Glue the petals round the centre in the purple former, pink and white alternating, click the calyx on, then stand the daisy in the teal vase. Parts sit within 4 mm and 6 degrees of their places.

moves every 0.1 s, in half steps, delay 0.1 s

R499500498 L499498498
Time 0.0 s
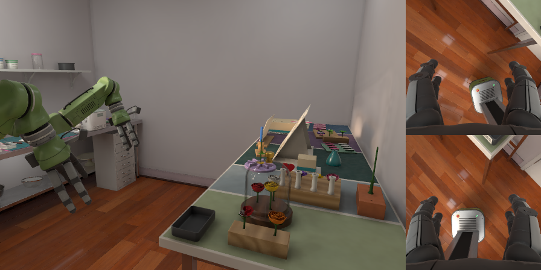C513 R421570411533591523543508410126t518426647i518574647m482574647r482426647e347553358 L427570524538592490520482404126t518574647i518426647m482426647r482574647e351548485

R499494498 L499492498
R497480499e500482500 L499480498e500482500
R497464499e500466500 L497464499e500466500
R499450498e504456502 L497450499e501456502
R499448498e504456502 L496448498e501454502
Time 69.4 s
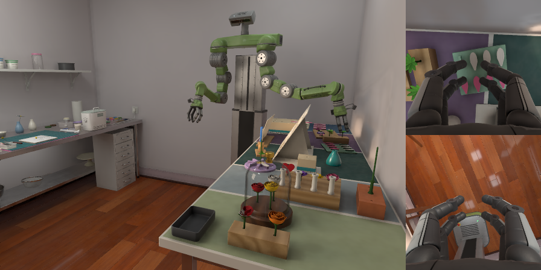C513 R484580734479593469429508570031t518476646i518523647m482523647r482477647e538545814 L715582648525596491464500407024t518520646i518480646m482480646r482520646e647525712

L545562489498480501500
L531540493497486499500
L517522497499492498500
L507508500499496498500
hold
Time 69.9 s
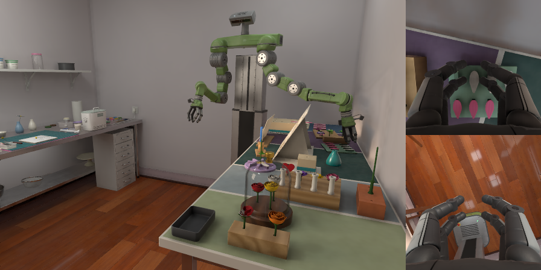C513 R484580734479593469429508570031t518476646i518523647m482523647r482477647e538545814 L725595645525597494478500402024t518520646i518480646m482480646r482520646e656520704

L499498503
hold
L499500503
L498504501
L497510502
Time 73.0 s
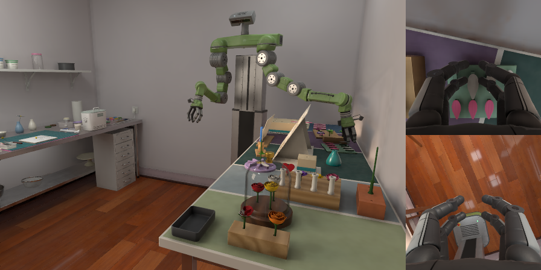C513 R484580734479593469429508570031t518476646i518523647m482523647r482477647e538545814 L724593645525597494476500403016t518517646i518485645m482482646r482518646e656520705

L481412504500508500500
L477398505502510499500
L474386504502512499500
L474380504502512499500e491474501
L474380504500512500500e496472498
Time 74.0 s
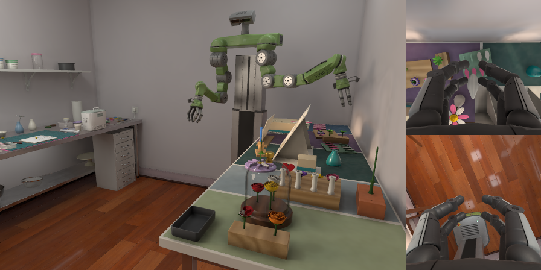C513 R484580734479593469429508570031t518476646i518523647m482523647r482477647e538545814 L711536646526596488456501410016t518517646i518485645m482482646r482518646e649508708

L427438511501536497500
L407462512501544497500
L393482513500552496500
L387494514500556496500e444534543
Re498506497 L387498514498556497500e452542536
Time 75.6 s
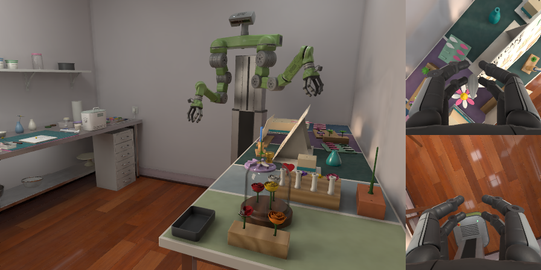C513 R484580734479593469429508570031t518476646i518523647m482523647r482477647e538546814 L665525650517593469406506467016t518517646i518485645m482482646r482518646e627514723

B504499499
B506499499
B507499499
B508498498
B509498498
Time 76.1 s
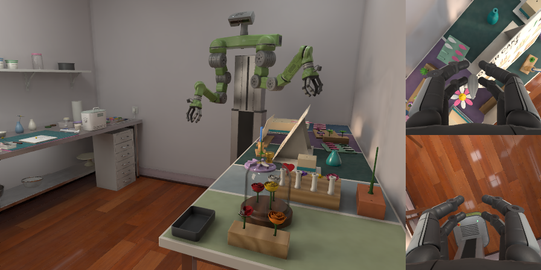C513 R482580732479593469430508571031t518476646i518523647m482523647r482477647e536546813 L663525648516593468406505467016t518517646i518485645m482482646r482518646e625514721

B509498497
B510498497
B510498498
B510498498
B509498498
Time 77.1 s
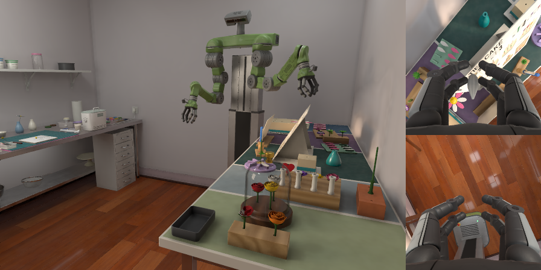C513 R474580727479593469431508572031t518476646i518523647m482523647r482477647e529546806 L653525639516594468405506469016t518517646i518485645m482482646r482518646e617514714

hold
B502499499
B505499499
B513498497
B522496495
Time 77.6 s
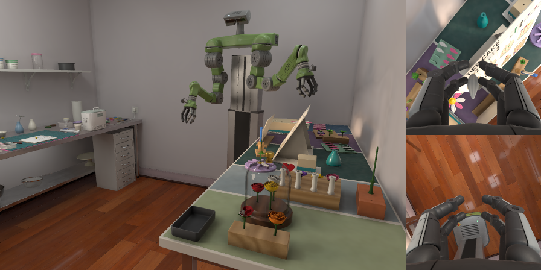C513 R473580727479593469431508572031t518476646i518523647m482523647r482477647e528546805 L652525638516593468405505469016t518517646i518485645m482482646r482518646e615514712

B530494493
B537492491
B544491489
B549490488
B553489487
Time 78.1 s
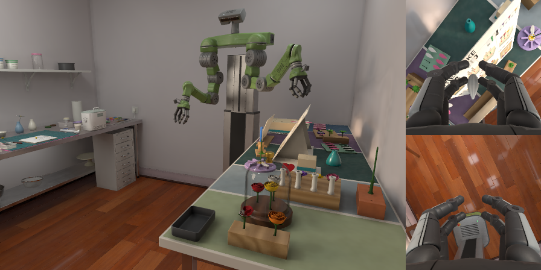C513 R458580717478593470433508574031t518476646i518523647m482523647r482477647e516546795 L635525624515593468404505472016t518517646i518485645m482482646r482518646e600514699

B556488486
L499498503 B558488486
B558488486
B558488486
B556488486
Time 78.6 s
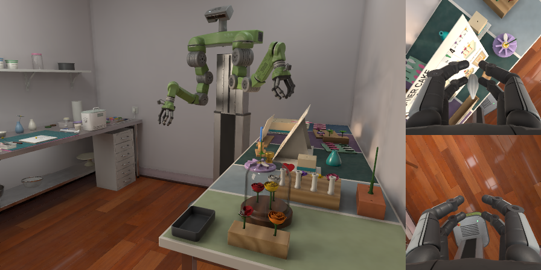C513 R432580702476593471437508577031t518476646i518523647m482523647r482477647e494546777 L603525600513593467403506477016t518517646i518485645m482482646r482518646e573514677

B551489488
B546490489
L505496509498500501500 B541492490
B534493491
B526495494
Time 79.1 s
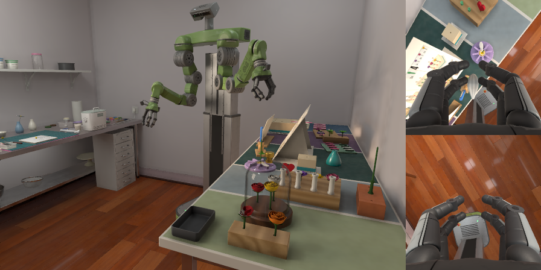C513 R408580690475593472441508580031t518476646i518523647m482523647r482477647e473545762 L574525580512593466402506481016t518517646i518485645m482482646r482518646e548514659

B519496496
B510498498
hold
hold
hold
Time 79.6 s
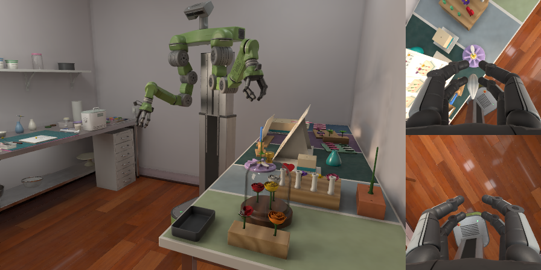C513 R400580686475593473442508581031t518476646i518523647m482523647r482477647e466545757 L564525574511593466402506482016t518517646i518485645m482482646r482518646e540514653

hold
hold
hold
hold
hold
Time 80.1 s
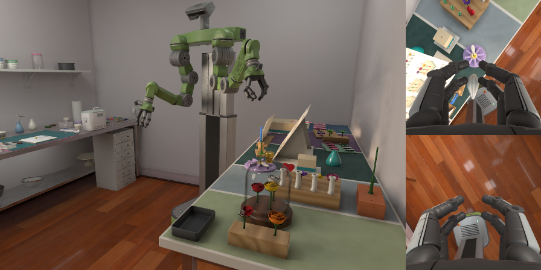C513 R400580687475593473442508581031t518476646i518523647m482523647r482477647e466546757 L565525574511593466402505483016t518517646i518485645m482482646r482518646e540514653

hold
hold
hold
hold
L489498497500506500500
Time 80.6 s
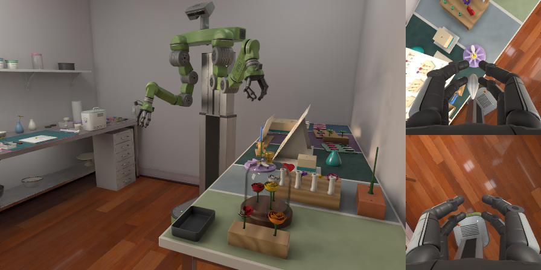C513 R401580687475593473442508581031t518476646i518523647m482523647r482477647e466546757 L565525574511593466402505482016t518517646i518485645m482482646r482518646e540514653

L479498492500512500500
L468498486499526498500
L458498481495540496500
L449504477490552495500
L448516475487558494500
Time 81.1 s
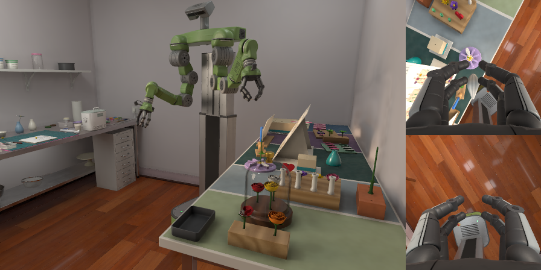C513 R400580687475593473442508581031t518476646i518523647m482523647r482477647e466546757 L558525570506593463400507501016t518517646i518485645m482482646r482518646e539514652

Re500498500 L458536476487558494500e500550493
L472558477491554496500
L488582477499548498500
L497598476506542499500
L504610479511540498500
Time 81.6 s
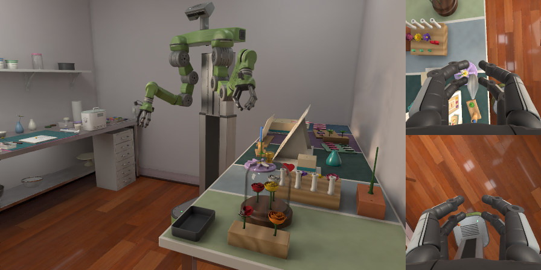C513 R400580687475593473442508581031t518476646i518523647m482523647r482477647e466545757 L548537563489590458414513549016t518517646i518485645m482482646r482518646e539526650

L507616481514540496500
L507620481516540495500
L507618481516540492500
L507614484515538491500
L506610487514536492500
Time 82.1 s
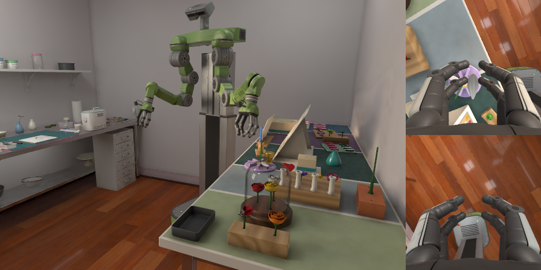C513 R400580686475593473442508581031t518476646i518523647m482523647r482477647e466545757 L550569557480595477439506579016t518517646i518485645m482482646r482518646e542532643

L505596490511532491500
L505576492508526493500
L504550495504518495500
L502528499501510495500
L501510502
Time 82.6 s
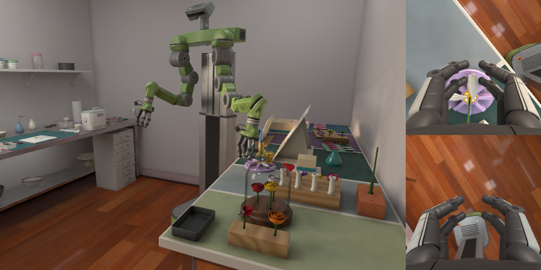C513 R400580686475593473442508581031t518476646i518523647m482523647r482477647e466545757 L551593554481598492462500593016t518517646i518485645m482482646r482518646e543533634

hold
L499498503500500500500
hold
hold
L505502501
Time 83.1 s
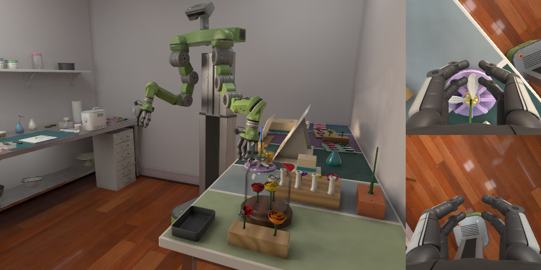C513 R400580687475593473442508581031t518476646i518523647m482523647r482477647e466545757 L551595554482598493464500593016t518517646i518485645m482482646r482518646e543533633

L510506501
L514514503500502500500
L515518505
L509514504
L504508502
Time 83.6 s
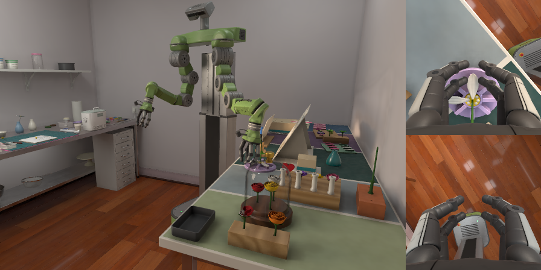C513 R400580686475593473442508581031t518476646i518523647m482523647r482477647e466545757 L554598554482598494465500594016t518517646i518485645m482482646r482518646e544533633

hold
hold
Lt500502500i500498501m500501500r500499500
Lt500504500i500495501m500497500r500503500
Lt500506500i500493501m500495500r500505500
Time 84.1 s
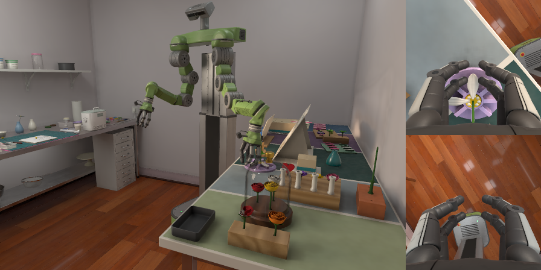C513 R400580686475593473442508581031t518476646i518523647m482523647r482477647e466545757 L554599554482598494465500594017t518517646i518484646m482482646r482518646e544533632

Lr500505500
Li500496500
hold
hold
hold
L499494503
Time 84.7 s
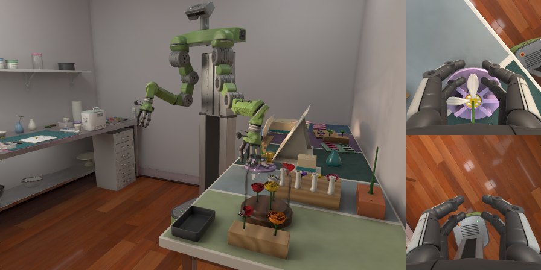C513 R400580686475593473442508581031t518476646i518523647m482523647r482477647e466545757 L554599554482598493465500594030t518523646i518477646m482477646r482523647e544533632

L499488503
L499482503
L499478503t500499500i500502500m500501500r500499500
L500464504498498501500m500502500r500497500
L503446505498496501500i500501500m500501500r500499500
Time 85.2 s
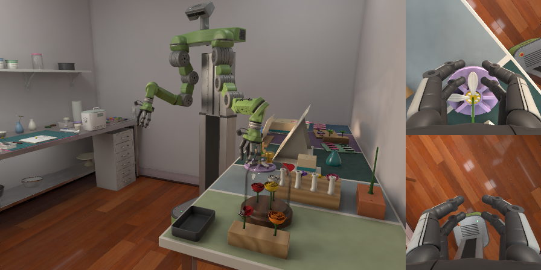C513 R400580686475593473442508581031t518476646i518523647m482523647r482477647e466545757 L554595554482598493465500594029t518522646i518477646m482477646r482523647e544533633

Re500498500 L507428508498494501500t500499500i500502500m500502500r500498500e502494503
L510412508498492501500i500500501m500500501r500501500e502488503
Re499504498 L512398512498490501500i500500501r500501500e505474501
L512386512497488499500i500499500e508466498
L513382513500488500500
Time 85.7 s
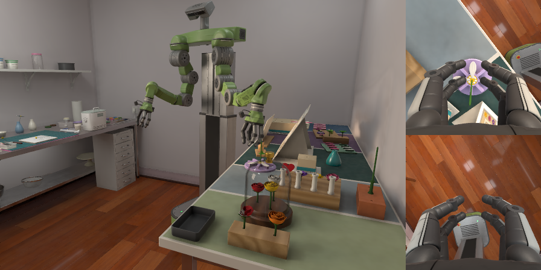C513 R400580686475593473442508581031t518476646i518523647m482523647r482477647e466545757 L556573556483598489458503591027t518521646i518478647m482478647r482522647e545530634

L513380513498488501500
L513382513498488501500r500499500
L515382514497486499500m500500499
L519388516497482499500
L523400523496476500500
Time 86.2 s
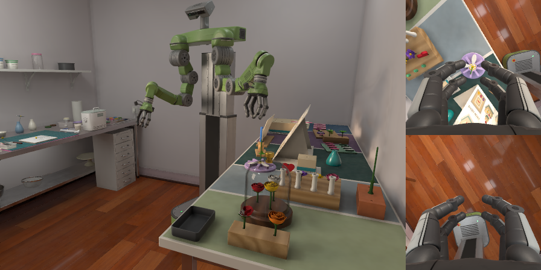C513 R400580686475593473442508581031t518476646i518523647m482523647r482477647e466545757 L560541559485598484447506584027t518521646i518478647m482478647r482522647e547515634

L536420532493464500500
L551442542491450496500
L563464551487436494500
L572482557486430492500
L565494554488434491500
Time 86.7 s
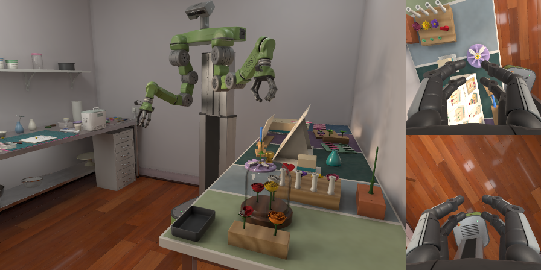C513 R400580687475593473442508581031t518476646i518523647m482523647r482477647e466545757 L573525568498596470416514552027t518521646i518478647m482478646r482521647e548507644

Re502500499 L552498543492446491500e495532526
L536500529496462493500e497524514
L522502517498476497500e497512507
L510500508e498504504
Le497500499
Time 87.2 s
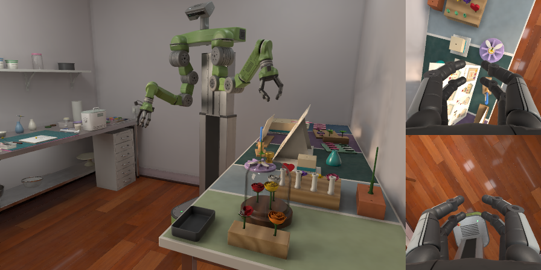C513 R400580687475593473442508581031t518476646i518523647m482523647r482477647e466545757 L585525577515593467403521515027t518521646i518478647m482478646r482521647e547513651

L499498503
hold
hold
B495501501
B487503503
B477504506
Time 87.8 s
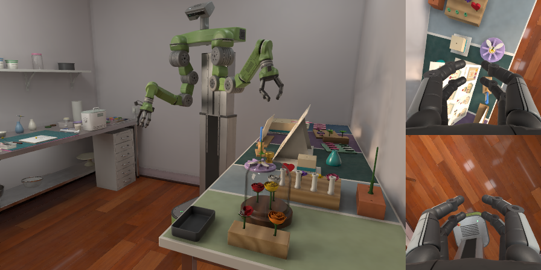C513 R401580687475593473442508581031t518476646i518523647m482523647r482477647e467545757 L585525577516593468404522515027t518521646i518478647m482478646r482521647e547513652

B468506508
B460508511
B452509512
L504500502500498500500 B446510514
B442511515
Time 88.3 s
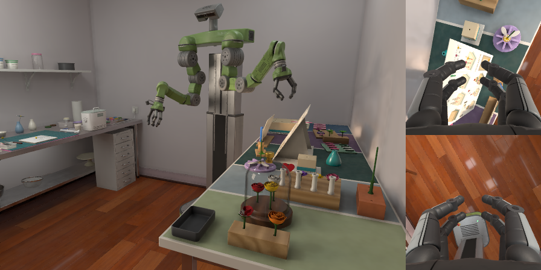C513 R420580696476593472439508579031t518476646i518523647m482523647r482477647e481545768 L609525593517593468403521512027t518521646i518478647m482478646r482521647e565513664

L497498502 B438511516
B436511516
B435512517
B435512517
B437512517
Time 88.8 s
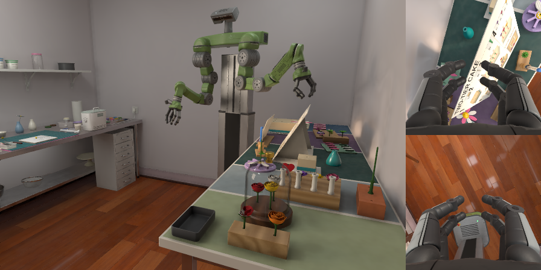C513 R450580712477593470434508575031t518476646i518523647m482523647r482477647e506545786 L645525621519593470403522505027t518521646i518478647m482478646r482521647e596513688

B441511516
B445510514
B451509512
B457508511
B465507509
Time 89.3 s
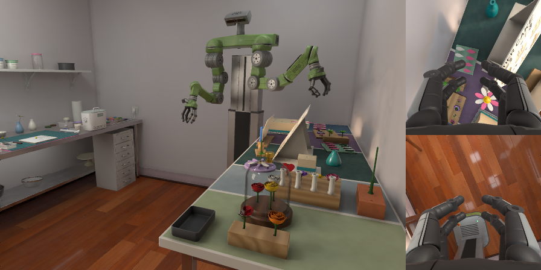C513 R476579727479593469430508571031t518476646i518523647m482523647r482477647e528545805 L675525648521593470402521500027t518521646i518478647m482478646r482521647e623513713

B473505507
B483503505
B493502502
hold
hold
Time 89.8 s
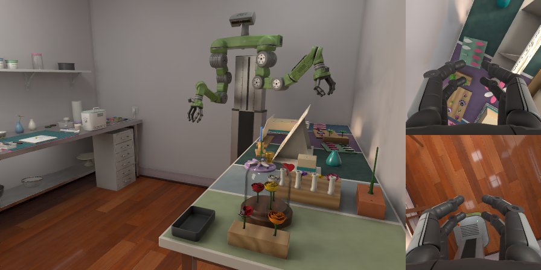C513 R485579733479593468429508570031t518476646i518523647m482523647r482477647e537546813 L685525657521593471402521498027t518521646i518478647m482478646r482521647e634513723

hold
hold
hold
L507508508501494502500t500499500i500502500m500501500r500499500
L509520504501488502500i500503499m500502500r500497499
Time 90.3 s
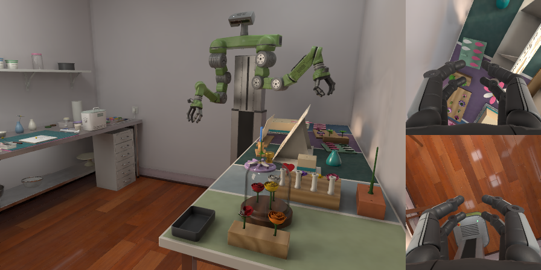C513 R484580732480593469429508570031t518476646i518523647m482523647r482477647e537545813 L685525656521593471402522497027t518521646i518478647m482478646r482521647e634513723

L512542500502476503500
L518562499506464506500
L528586500508452509500t500499500i500502500m500501500r500499500
L536602502507442512500t500500501i500499501m500500501r500501501
Re500498500 L540610504506438513500e517530485
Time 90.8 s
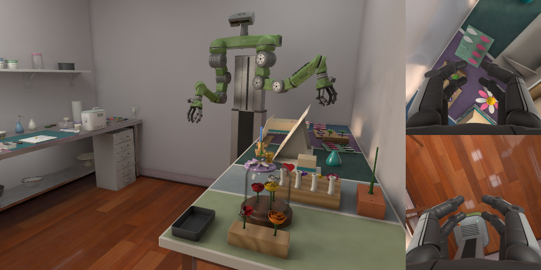C513 R484580732480593469429508570031t518476646i518523647m482523647r482477647e537545813 L690542656522596483407516467023t518520646i518481646m482480646r482519646e635517721

L542614507504436514500
L541616510501434513500
L539616511499434514500
L537614511498436515500
L537608511497438514500
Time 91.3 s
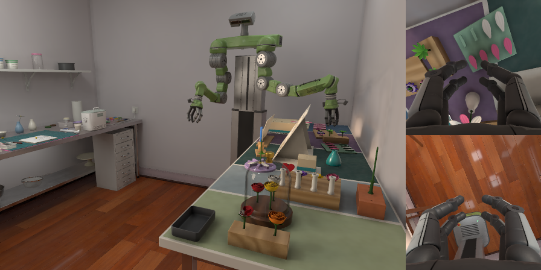C513 R484580732480593469429508570031t518476646i518523647m482523647r482477647e537545813 L701574658513599498441506420025t518520647i518480647m482480647r482520647e641523717

L531592512496446509500
L523574512495458508500
L515548510496472505500
L508528505497482502500
L504512502
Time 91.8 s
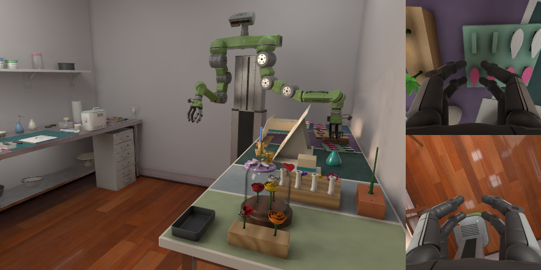C513 R484580732480593469429508570031t518476646i518523647m482523647r482477647e537545813 L708594660505600499476501403025t518520647i518480647m482480647r482520647e649525715

L501502502497498499500
hold
L499498503
hold
L498504501
L496512500
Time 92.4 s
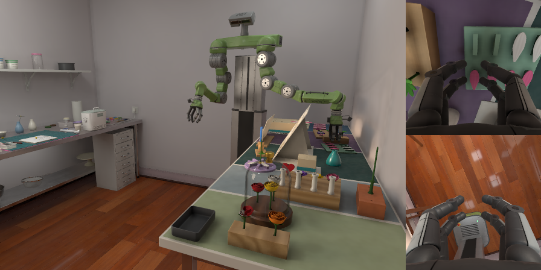C513 R484580732480593469429508570031t518476646i518523647m482523647r482477647e537545813 L708596660505600498478499402025t518520647i518480647m482480647r482520647e650525715

L495520499502498499500
L496524498
L498518501
L499512503
L499504503
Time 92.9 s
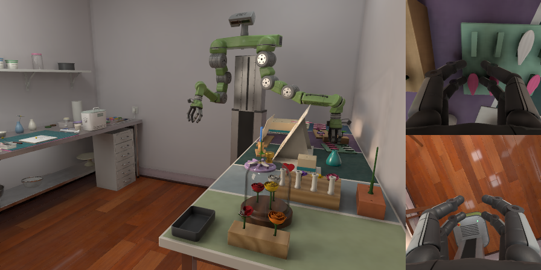C513 R484580732480593469429508570031t518476646i518523647m482523647r482477647e537545813 L707601660505600499479500402025t518520647i518480647m482480647r482520647e650526714

hold
hold
Lt500496500i500503500m500504500r500497500
Lt500497499i500503499m500504499r500497499
Lt500497499i500504499m500504499r500497499
Li500501500r500499500
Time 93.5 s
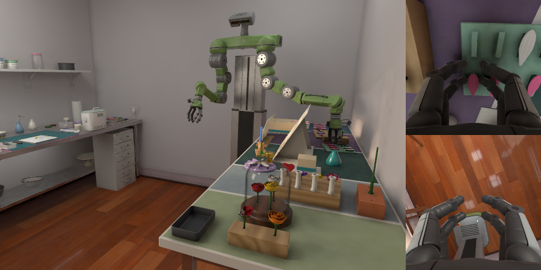C513 R484580732480593469429508570031t518476646i518523647m482523647r482477647e537545813 L707601660505600499479500402020t518518647i518482647m482482647r482519647e650527714

Lt500498500i500502500m500504499r500498500
hold
Lm500503499r500497499
Lt500501500m500501500r500497500
Lt500501500r500496500
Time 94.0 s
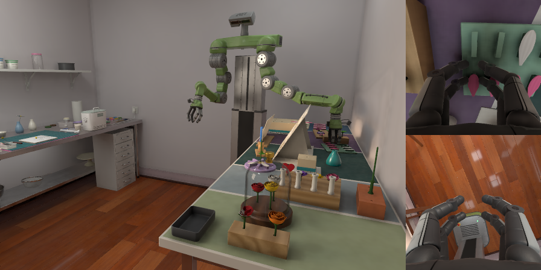C513 R484580732480593469429508570031t518476646i518523647m482523647r482477647e537545813 L707601660505600499479500402015t518515646i518484646m482483647r482519647e650527714

hold
Lr500496499
L499496503m500502499
L499492503m500503499r500496498
L499486503
L499480503m500504499r500496499e499502503
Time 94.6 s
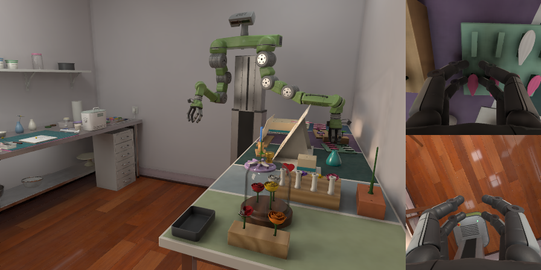C513 R484580732480593469429508570031t518476646i518523647m482523647r482477647e537545813 L707601660505600499479500402016t518516646i518484646m482482647r482517647e650526714

L497474502500508500500r500496499
L493466504501518502500r500495499
L491456505504532502500m500505499
L486452508507550503500
L481442507508566502500m500506498
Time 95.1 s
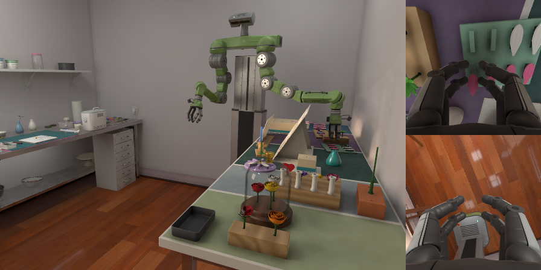C513 R484580732480593469429508570031t518476646i518523647m482523647r482477647e537546813 L706593660505600500466501406016t518516646i518484646m482482647r482517647e649526715

L477432509511578503500
L476426510513584502500m500506498
Re500498500 L474424511513588499500m500506498r500494498e483492499
L474424511514590496500e478494502
L472424512513590494500m500507498e475492506
